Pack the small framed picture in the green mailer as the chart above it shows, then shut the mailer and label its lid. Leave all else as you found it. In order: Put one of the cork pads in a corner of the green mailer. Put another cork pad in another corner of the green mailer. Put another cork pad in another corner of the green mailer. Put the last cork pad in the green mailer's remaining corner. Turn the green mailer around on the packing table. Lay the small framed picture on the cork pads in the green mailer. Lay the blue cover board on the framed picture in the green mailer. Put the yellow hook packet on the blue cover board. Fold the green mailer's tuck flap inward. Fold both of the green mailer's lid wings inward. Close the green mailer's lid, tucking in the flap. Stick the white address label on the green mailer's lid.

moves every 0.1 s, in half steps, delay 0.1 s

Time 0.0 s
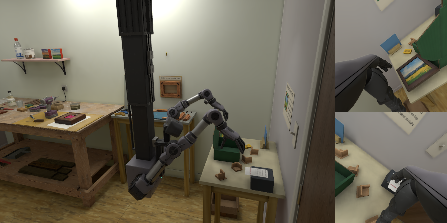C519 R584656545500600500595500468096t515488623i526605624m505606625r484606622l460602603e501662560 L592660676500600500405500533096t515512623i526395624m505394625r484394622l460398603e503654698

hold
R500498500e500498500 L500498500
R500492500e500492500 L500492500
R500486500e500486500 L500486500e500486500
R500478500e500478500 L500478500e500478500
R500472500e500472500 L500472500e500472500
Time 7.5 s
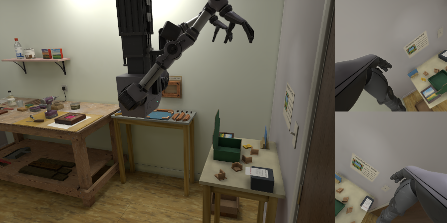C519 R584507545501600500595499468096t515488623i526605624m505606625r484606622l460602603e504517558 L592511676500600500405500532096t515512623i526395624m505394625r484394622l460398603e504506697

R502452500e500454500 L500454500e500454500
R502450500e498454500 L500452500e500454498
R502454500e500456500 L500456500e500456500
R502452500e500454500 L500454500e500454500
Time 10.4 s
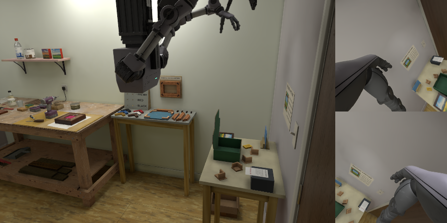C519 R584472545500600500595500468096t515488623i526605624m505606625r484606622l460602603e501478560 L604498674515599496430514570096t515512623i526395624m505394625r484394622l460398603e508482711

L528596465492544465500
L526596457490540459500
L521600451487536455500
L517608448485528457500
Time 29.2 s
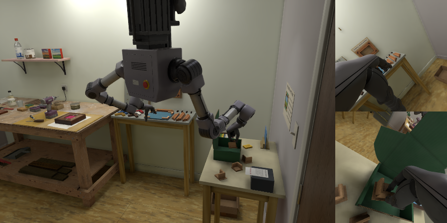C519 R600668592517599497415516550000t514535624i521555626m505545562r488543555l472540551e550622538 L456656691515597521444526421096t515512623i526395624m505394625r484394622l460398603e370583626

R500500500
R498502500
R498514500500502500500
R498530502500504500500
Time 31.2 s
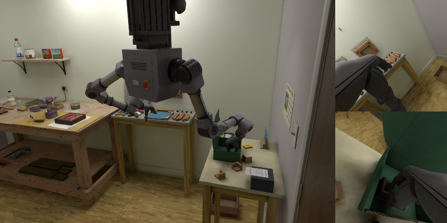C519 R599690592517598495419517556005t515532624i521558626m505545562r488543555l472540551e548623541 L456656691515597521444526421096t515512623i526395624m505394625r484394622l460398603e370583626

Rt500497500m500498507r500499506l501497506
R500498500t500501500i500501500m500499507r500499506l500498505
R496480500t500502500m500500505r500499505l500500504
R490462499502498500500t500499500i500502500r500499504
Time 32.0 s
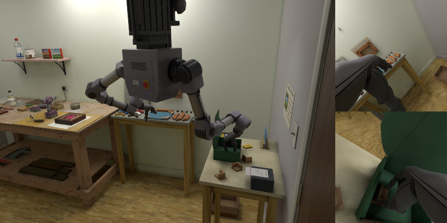C519 R594684592518598497417517553017t515524624i522569625m505543574r489540566l473538559e543624539 L456656691515597521444526421096t515512623i526395624m505394625r484394622l460398603e370583626

R480526500
R498536496
R513526493
R523508489
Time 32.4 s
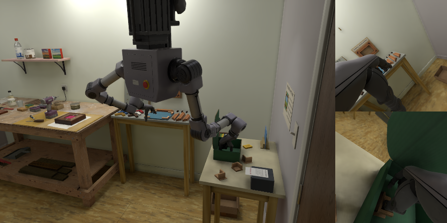C519 R589690592519598499415517550019t515523624i523570625m505543574r489540566l473538560e539625539 L456656691515597521444526421096t515512623i526395624m505394625r484394622l460398603e370583626

R527500485
R525500487
R519500492
R515500494
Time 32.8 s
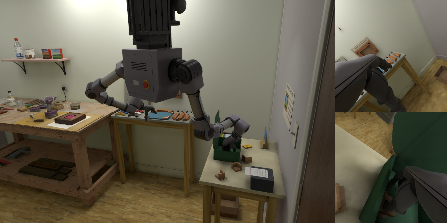C519 R594691590519598499415517550019t515523624i523570625m505543574r489540566l473538560e543624537 L456656691515597521444526421096t515512623i526395624m505394625r484394622l460398603e370583626

R508500497
hold
R496500500
R492500499
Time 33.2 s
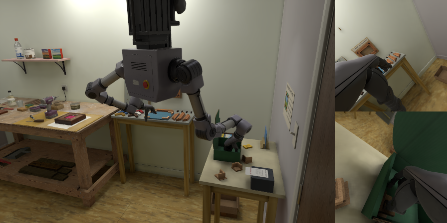C519 R596691589519598499415517550019t515523624i523570625m505543574r489540566l473538560e545624537 L456656691515597521444526421096t515512623i526395624m505394625r484394622l460398603e370583626

R493500493
R499500486
R501500488
R502500496
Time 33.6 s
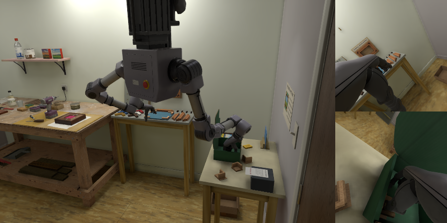C519 R595691588519598499415517550019t515523624i523570625m505543574r489540566l473538560e544625536 L456656691515597521444526421096t515512623i526395624m505394625r484394622l460398603e370583626

R497498508
R496496517
R495496513
hold
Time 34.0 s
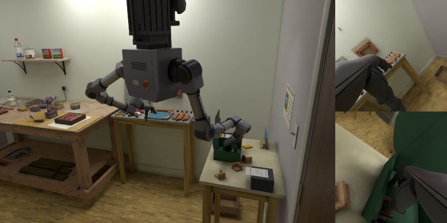C519 R595691589519598499415517550019t515523624i523570625m505543574r489540566l473538560e544625536 L456656691515597521444526421096t515512623i526395624m505394625r484394622l460398603e370583626

R500500500
hold
R500496502
R504476500498506500500
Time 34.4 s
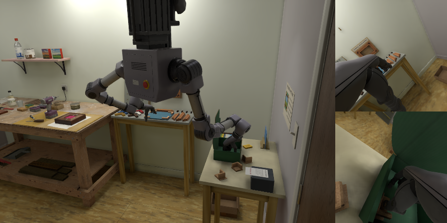C519 R595690589519598499415517550019t515523624i523570625m505543574r489540566l473538560e543625537 L456656691515597521444526421096t515512623i526395624m505394625r484394622l460398603e370583626

R508454497496514502500
R515444494492524503500
R523446493488532505500
R529452491489536507500
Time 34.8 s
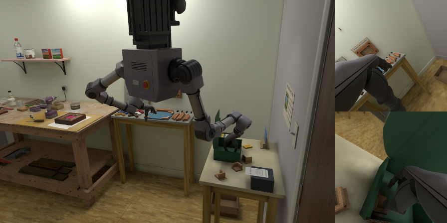C519 R596682589518598494420518557019t515523624i523570625m505543574r489540566l473538560e544624535 L456656691515597521444526421096t515512623i526395624m505394625r484394622l460398603e370583626

R533462486491536509500
R536472482491536511500
R538480482491534511500
R538486484491534509500
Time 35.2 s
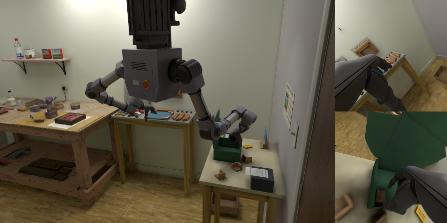C519 R602674585508598483437518575019t515523624i523570625m505543574r489540566l473538560e551623532 L456656691515597521444526421096t515512623i526395624m505394625r484394622l460398603e370583626

R537492486491534509500
R535496490489536509500
R534496494489536509500
R530496495491534507500
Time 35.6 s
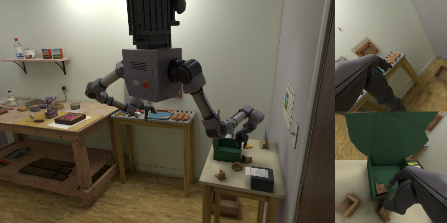C519 R610672582496597475456521588019t515523624i523570625m505543574r489540566l473538560e559619531 L456656691515597521444526421096t515512623i526395624m505394625r484394622l460398603e370583626

R530494495491536507500
R529492493493536509500
R533490490493536509500
R533494486495534509500
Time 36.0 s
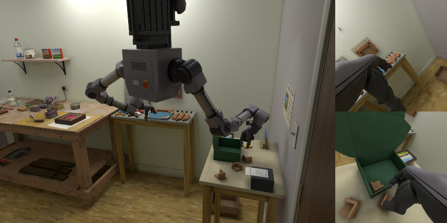C519 R616670581482594472479525595019t515523624i523570625m505543574r489540566l473538560e564617531 L456656691515597521444526421096t515512623i526395624m505394625r484394622l460398603e370583626

R533502484497534508500
R529518485497528508500
R521532488499520506500
R510524497500510502500
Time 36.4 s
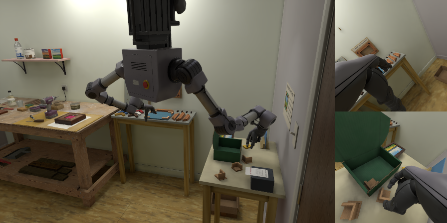C519 R622671578469592474500527596019t515523624i523570625m505543574r489540566l473538560e569614529 L456656691515597521444526421096t515512623i526395624m505394625r484394622l460398603e370583626

hold
R500502500
hold
hold
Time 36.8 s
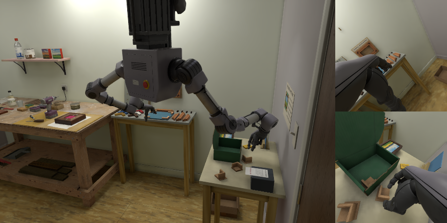C519 R623674577467591476505527596019t515523624i523570625m505543574r489540566l473538560e570613529 L456656691515597521444526421096t515512623i526395624m505394625r484394622l460398603e370583626

hold
R500514500
R498530500
R498546500
